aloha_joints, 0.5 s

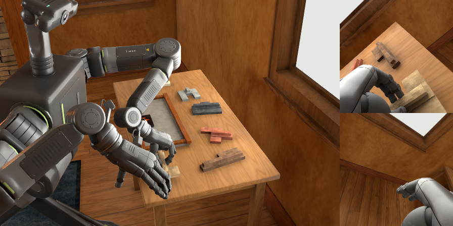R joints 134 79 -101 133 -96 83 -126, 409 -298 296, 0 0 -100, 100 0 0, 96, tips 15 -12 123, 21 106 124, 4 106 125, -13 107 122, -28 104 102. L joints 100 18 -115 130 -130 97 -42, 385 61 68, 1 -1 -100, -94 -35 -1, 11, tips 15 -35 124, 23 -61 125, 6 -60 124, -10 -41 57, -22 -41 52. Torso joints 242. Base. Camera 602 -919 910, -15 83 -54, 99 15 -4
[1.739, 0.316, -2.006, 2.277, -2.265, 1.689, -0.740, 0.11, 0.015, -0.035, 0.124, 0.023, -0.061, 0.125, 0.006, -0.060, 0.124, -0.010, -0.041, 0.057, -0.022, -0.041, 0.052, 2.343, 1.381, -1.755, 2.315, -1.684, 1.450, -2.202, 1.00, 0.015, -0.012, 0.123, 0.021, 0.106, 0.124, 0.004, 0.106, 0.125, -0.013, 0.107, 0.122, -0.028, 0.104, 0.102, 0.242, 0.000, 0.000, 0.000]

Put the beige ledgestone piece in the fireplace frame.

[1.836, 0.448, -2.001, 2.372, -1.978, 1.820, -0.374, 0.00, 0.017, -0.052, 0.117, 0.022, -0.052, 0.122, 0.006, -0.051, 0.120, -0.011, -0.042, 0.056, -0.021, -0.041, 0.052, 2.337, 1.383, -1.760, 2.317, -1.691, 1.444, -2.202, 1.00, 0.015, -0.012, 0.123, 0.021, 0.106, 0.124, 0.004, 0.106, 0.125, -0.013, 0.107, 0.122, -0.028, 0.104, 0.102, 0.244, 0.000, 0.000, 0.000]
